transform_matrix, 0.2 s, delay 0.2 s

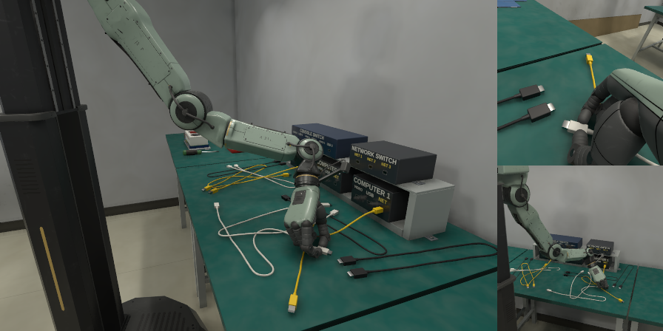R 604 -259 798, 31 -25 -92, -69 -72 -4, 1, tips 21 41 129, 25 70 131, 8 52 77, -13 50 69. Base. Camera 392 -838 1211, 6 95 -30, 100 -7 -2
matrix: 0.654 -0.692 0.307 0.604 -0.648 -0.721 -0.246 -0.259 0.391 -0.038 -0.919 0.798; gripper: 0.001; thumb: 0.021 0.041 0.129; index: 0.025 0.070 0.131; middle: 0.008 0.052 0.077; ring: -0.013 0.050 0.069
base: 0.000 0.000 0.000

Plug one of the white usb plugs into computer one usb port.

matrix: 0.655 -0.691 0.305 0.602 -0.649 -0.721 -0.243 -0.256 0.388 -0.039 -0.921 0.813; gripper: 0.000; thumb: 0.025 0.065 0.116; index: 0.030 0.047 0.117; middle: 0.008 0.054 0.076; ring: -0.014 0.052 0.068
